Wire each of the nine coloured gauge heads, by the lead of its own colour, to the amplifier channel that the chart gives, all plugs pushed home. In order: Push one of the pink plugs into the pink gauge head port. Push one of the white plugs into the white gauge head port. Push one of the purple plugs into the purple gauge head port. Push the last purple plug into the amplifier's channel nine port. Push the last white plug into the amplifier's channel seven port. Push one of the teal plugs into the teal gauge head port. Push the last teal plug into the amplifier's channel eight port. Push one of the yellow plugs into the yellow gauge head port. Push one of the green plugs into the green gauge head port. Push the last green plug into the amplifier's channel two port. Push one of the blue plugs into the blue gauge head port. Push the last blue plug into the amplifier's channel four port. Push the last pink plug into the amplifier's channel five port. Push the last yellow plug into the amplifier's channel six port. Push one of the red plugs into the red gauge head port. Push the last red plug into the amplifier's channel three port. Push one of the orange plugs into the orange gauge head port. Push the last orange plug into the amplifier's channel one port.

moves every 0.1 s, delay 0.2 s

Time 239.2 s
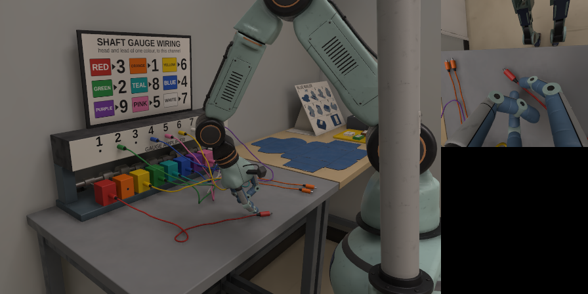C516 R524601461547587515418550473026t500528603i515509646m485508646e537472439

R507510503
R505509501
R503507501
R501507501
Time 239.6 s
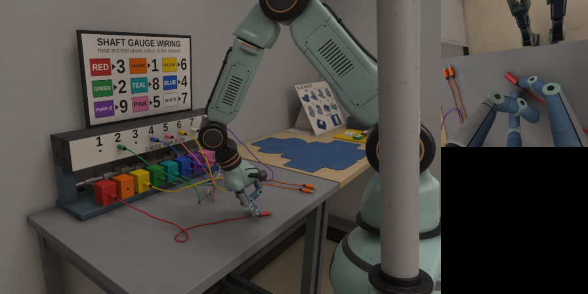C516 R526604463548587511416550480026t500528603i515509646m485508646e535474442

R500507500
R500505500
Ri500502501m500502501
Ri501505502m500505502
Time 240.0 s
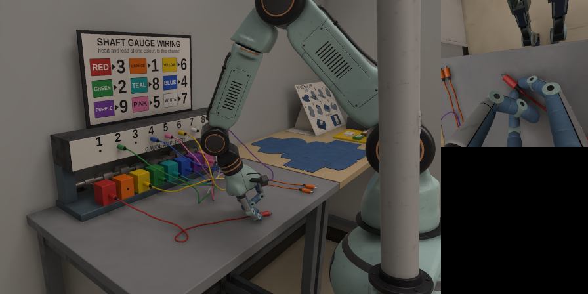C516 R528608463548587512416550480025t500528603i515508646m485508646e534475443

Ri501508503m499508503
Ri491500500m510500500
Ri484494492m516494492
Ri486495492m514494492
Ri491498494m509498494
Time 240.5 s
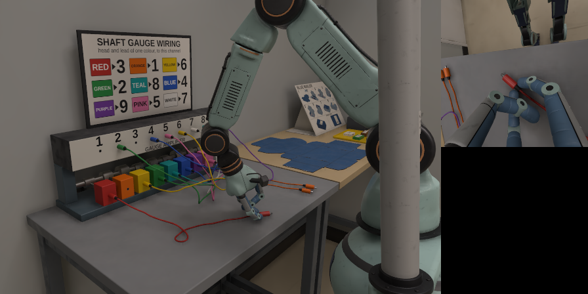C516 R527608463548587512416550480022t500528603i513506646m487506646e534475443

Ri492501496m508501496
hold
Rt500500498
hold
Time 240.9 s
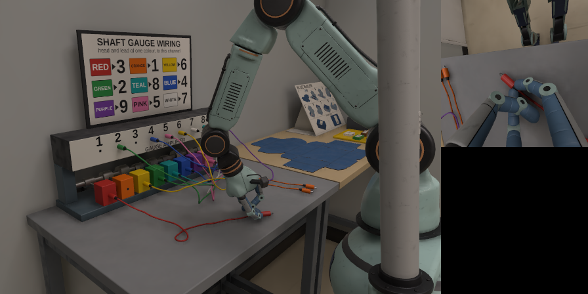C516 R528608463548587512416550480016t500528603i509503644m491503644e533476443

hold
hold
hold
Rt500500501i489494494m511495494
Rt500500499i486493490m514493490
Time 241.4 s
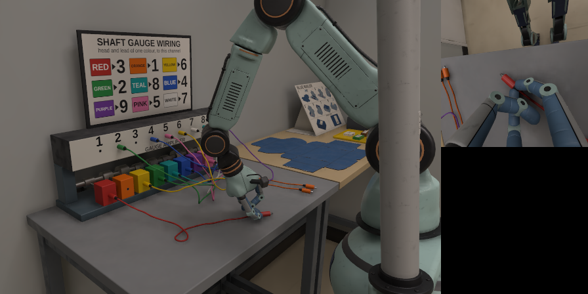C516 R528608463548587512416550479016t500528601i509504644m491504644e533476443

hold
Ri486497492m514497492
Ri487500494
Rm513500494
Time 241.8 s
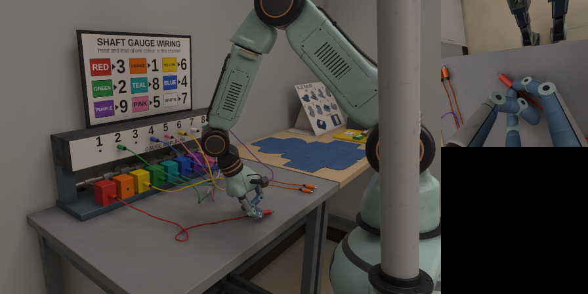C516 R528608463548587512416550479014t500528600i509500642m491500642e533476443

Rt500500501
hold
hold
R499491500
R497481501500499500500
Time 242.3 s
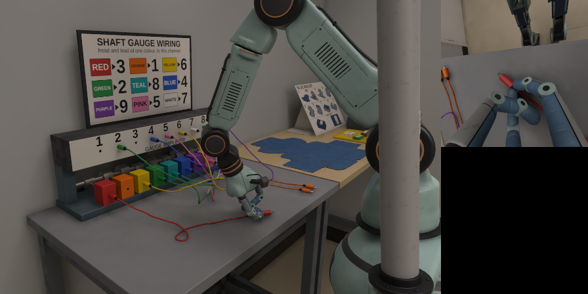C516 R528608463548587512416550479015t500528600i509501642m491501643e533476443

R494470502500494500500
R490462503500487500500
R484457504500480500500
R479456504500475499500
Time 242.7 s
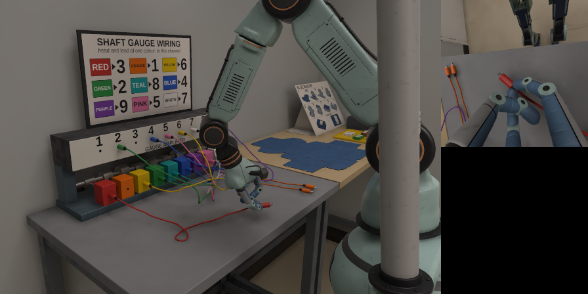C516 R527603464548587513416550478014t500528601i509501642m491501643e538471441

R475460504500472499500
R472464504501470499500
R470468504501469500500
R469472503500469500500
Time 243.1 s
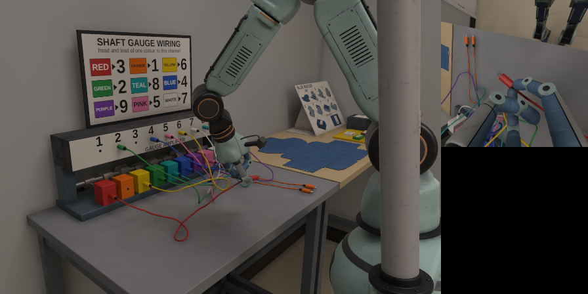C516 R519584466542587527427550453015t500528601i509501642m491501643e548463433

R467476503500468499500
R465480504499468498500
R464483504499468495500
R465486505499469493500
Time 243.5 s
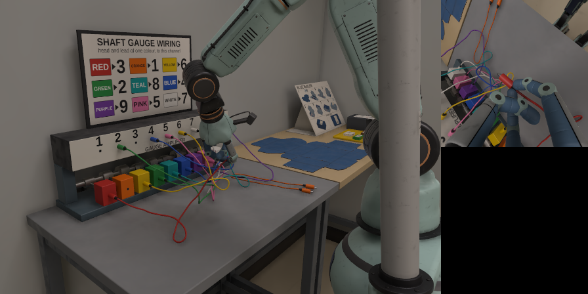C516 R503570468523587545461550423014t500528601i509501642m491501643e554459428

R465490505499470490500
R464492506500470488500
R463496507502470487500
R463498509503471487500
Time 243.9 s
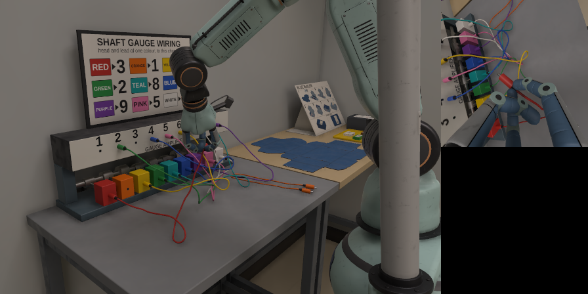C516 R487563470510586550506550414015t500528601i509501642m491501643e552460428

R463501512505471487500
R463503514506471488500
R462506518507472490500
R461508522507473492500
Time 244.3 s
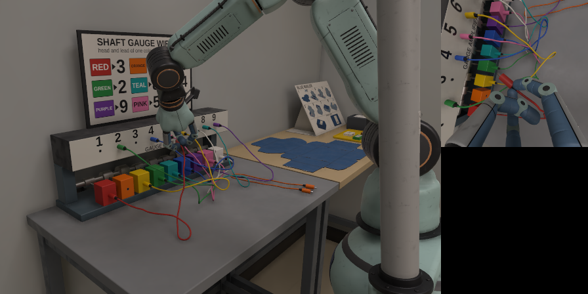C516 R471562474503582557552547429015t500528601i509501642m491501643e542465428

R464508525505480496500
R469508524503488499500
R475507520501494500500
R483505515
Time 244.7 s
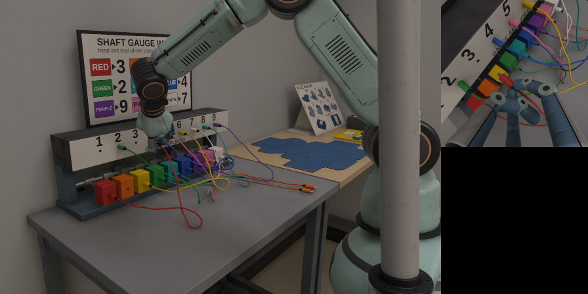C516 R454565483491577563579544457014t500528601i509501642m491501643e533472431

R491502509
hold
R500500500
hold
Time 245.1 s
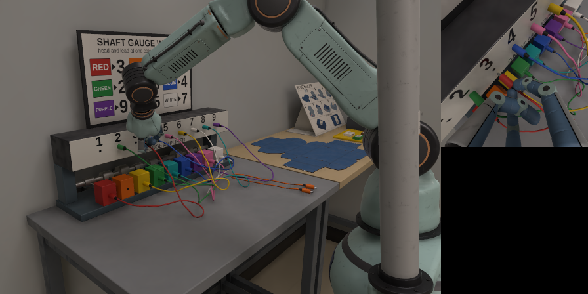C516 R446567489488577563582544462015t500528601i509501642m491501643e528477434

hold
R498501502
R496501504500501500500
R496501504
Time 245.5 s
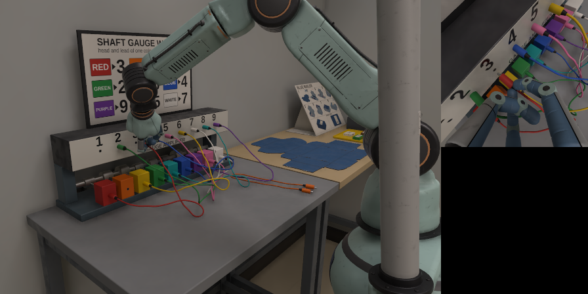C516 R446567489488577563581544462014t500528601i509501642m491501643e528477434

R496500503
R496500503
R497500503
R498500502
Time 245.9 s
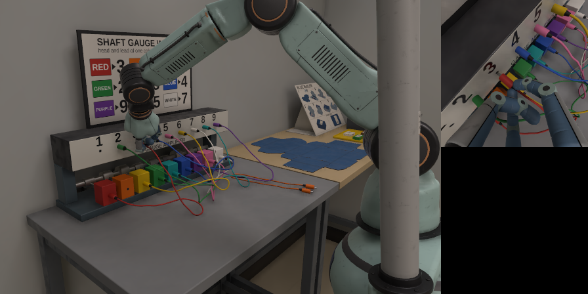C516 R444567491489577563581544461015t500528601i509501642m491501643e526479435

hold
hold
hold
R497498502
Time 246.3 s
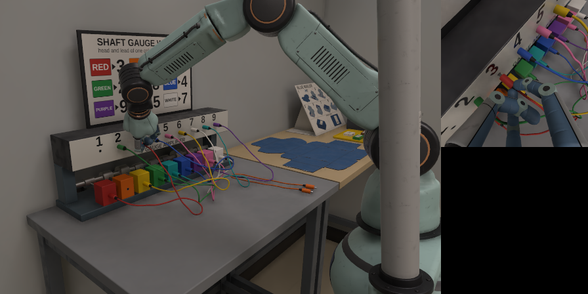C516 R443567491489577563581544461015t500528601i508502643m491501643e526480435

R495497504
R494498505
R493499506
R492500506
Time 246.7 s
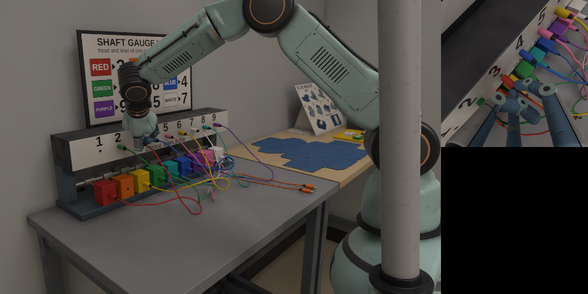C516 R442567492489577563581544461015t500528601i508503643m491503643e526480435

R492500507
Rm513493492
R497501503t500500501i487493492
R501502501i488492492
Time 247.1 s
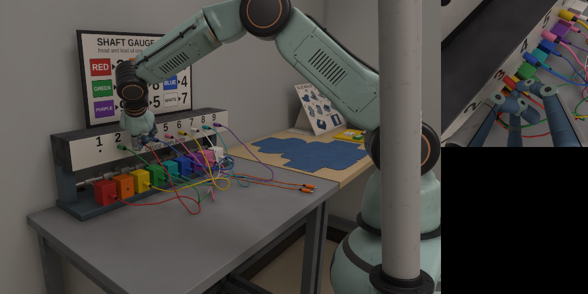C516 R440566493489577563581544461018t500528601i508507643m491507644e524482436

R504502498t500500502
R503502498t500500501i488495493
hold
hold
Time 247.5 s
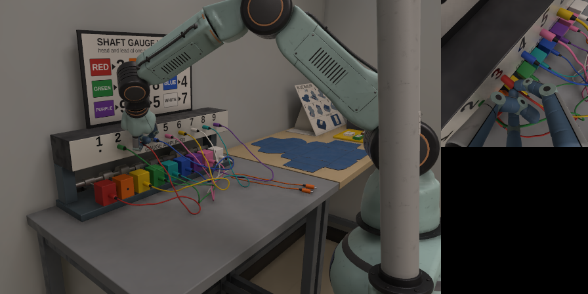C516 R441567493489577563581544461015t500528602i508503643m491503643e525481436

hold
Rt500500498i507504499m493504499
hold
Rt500500499i507504499m493504499
Rt500500501i508506502m493505501
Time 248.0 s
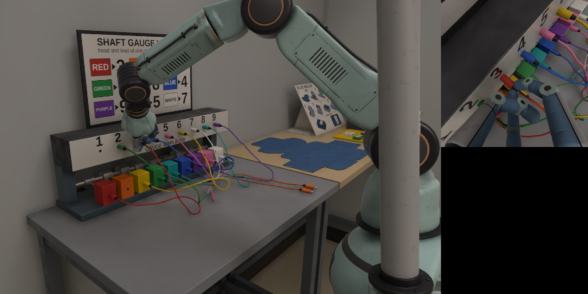C516 R442567493488577563581544461018t500528601i510503641m489503642e525481436

Ri503504504m498503503
Ri498501503m502501503
Ri497499502
Rt500500498i498500502m502500502
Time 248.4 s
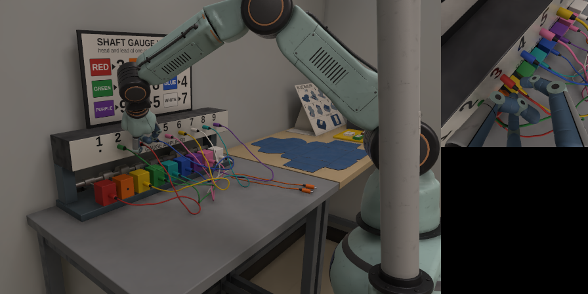C516 R442567493488577563581544461029t500528602i518509643m482508643e525481436

Rt500499498
hold
hold
R507496495
R515492489t500501501
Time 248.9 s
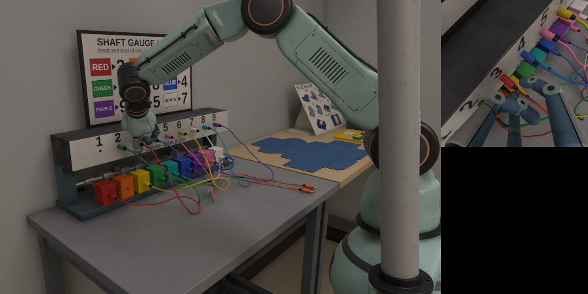C516 R442567493488577563581544461026t500527600i515509647m484508646e525481436

R526490484500504501500
R535491483499509501500t500501502
R542494486497518503500
R545498492495527505500
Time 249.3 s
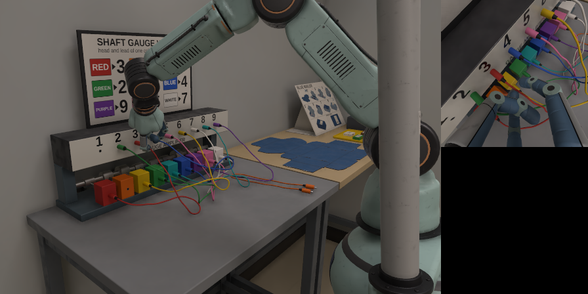C516 R450564488490576564579545458026t500528601i515509647m485508646e530475433

R545501498495532506500
R545504502495533508500
R545506505496533510500
R544507507497533510500
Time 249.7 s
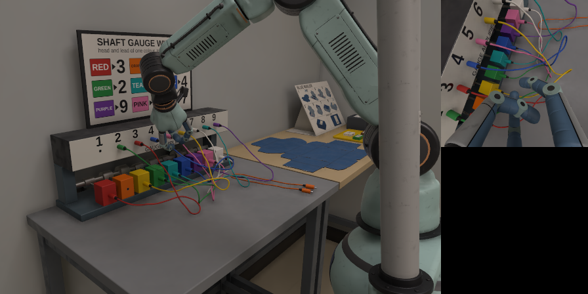C516 R470563485507580559553547429027t500529602i515509647m485508646e538469432

R543508509498533510500
R542508510500532510500
R541509511502532510500
R542510512503532510500
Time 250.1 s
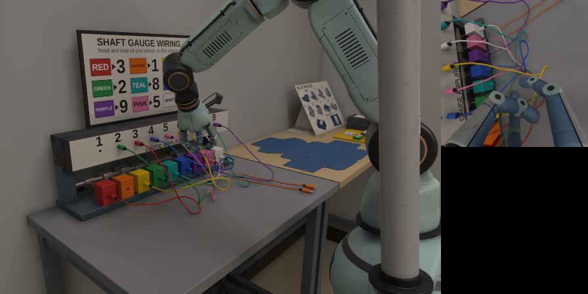C516 R489567488520585549505549413027t500529602i515509647m485508646e544465435

R542511513503532508500
R541511514503532507500
R541512515503532505500
R542513516503533503500
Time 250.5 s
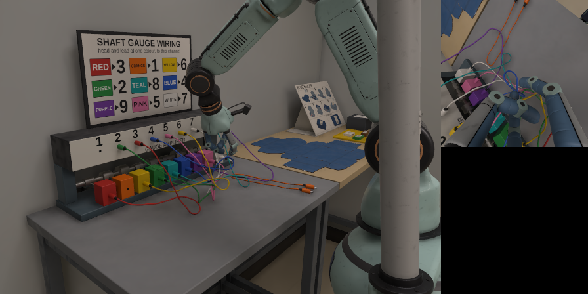C516 R508571494530587540458550424027t500529602i515509647m485508646e550463437

R542513517502532501500
R543514518501533500500
R543516518500533499500
R542516519500531499500
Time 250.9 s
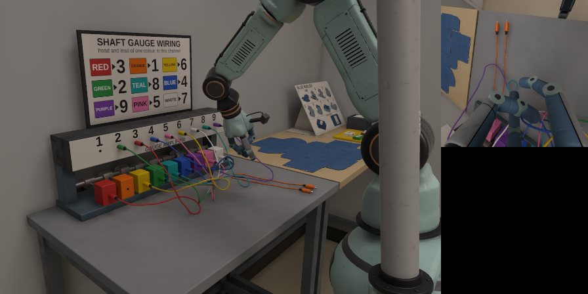C516 R524576499541587528428549451027t500529602i515509647m485508646e552464444

R544518520500532500500
R544519520500531500500
R545522521500531499500
R544524520500529499500
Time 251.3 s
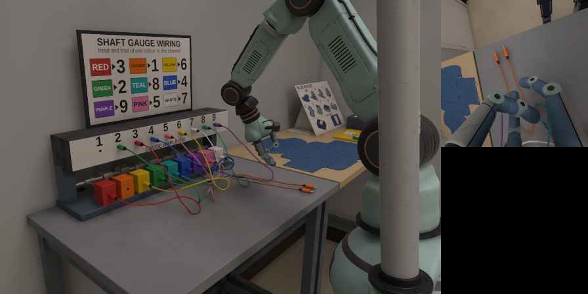C516 R546584508549587502413549496027t500529602i515509647m485508646e553469455

R538524517501525500500
R531522514501520500500
R522521509500512500500
R513519505500505500500
